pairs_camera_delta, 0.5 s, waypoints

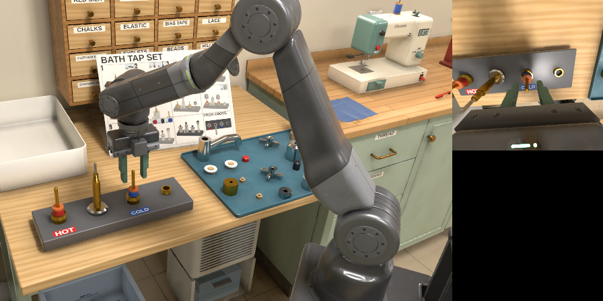R -223 58 1131, -9 86 51, 85 -20 48, 38. Camera 760, 9 -86 -51

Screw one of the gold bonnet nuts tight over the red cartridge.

position x=+74 y=-62 z=+1 rotation rx=+0.1 ry=+0.5 rz=+0.2 grip=+16
